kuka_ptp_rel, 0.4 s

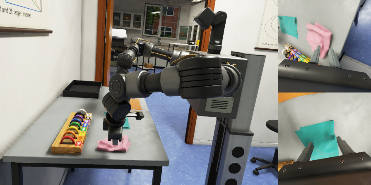R joints 103 16 -111 104 -71 8 77, 499 -125 39, -1 0 -100, -99 -16 1, 73. L joints 111 63 -123 110 -47 25 -34, 475 319 70, 3 -55 -84, -6 84 -55, 27. Torso joints 690. Base. Camera 406 1113 464, -1 -97 -25, -100 -1 9

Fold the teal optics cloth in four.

R: PTP_REL {A1 1.06, A2 -3.73, A3 0.14, A4 -1.69, A5 0.40, A6 1.59, A7 -12.32}
R: GRIP(68.1)
L: PTP_REL {A1 0.03, A2 0.04, A3 0.01, A4 0.10, A5 -0.01, A6 -0.06, A7 0.04}
